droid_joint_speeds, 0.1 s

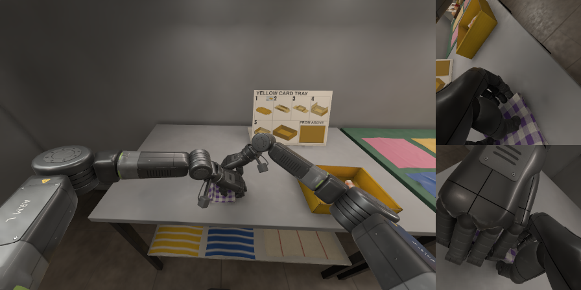R joints 67 24 -61 77 90 -73 -47, 521 -36 855, 0 2 -100, 0 100 2, 30, tips 15 24 124, 21 69 126, 4 69 125, -12 70 121, -27 72 109. L joints 89 27 -99 103 80 -41 -16, 446 -37 856, 22 0 -97, 0 100 0, 31, tips 15 -24 124, 20 -70 125, 4 -70 125, -12 -71 122, -27 -73 109. Torso joints 258. Base. Head 2 34. Camera 116 3 1360, 79 3 -62, 4 -100 0

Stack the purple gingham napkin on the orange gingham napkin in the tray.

[0.00, -0.02, 0.00, -0.01, -0.01, 0.00, 0.01, 0.79, 0.000, 0.010, 0.000, 0.000, -0.010, 0.000, 0.000, -0.012, -0.004, 0.000, 0.000, 0.000, 0.000, 0.000, 0.000, 0.00, 0.02, 0.00, 0.02, -0.01, 0.00, 0.00, 0.76, 0.000, 0.000, 0.000, 0.001, 0.012, 0.001, 0.000, 0.000, 0.000, 0.000, 0.010, 0.000, 0.000, 0.010, 0.000, 0.000, 0.000, 0.000, 0.00, 0.00, 0.00]
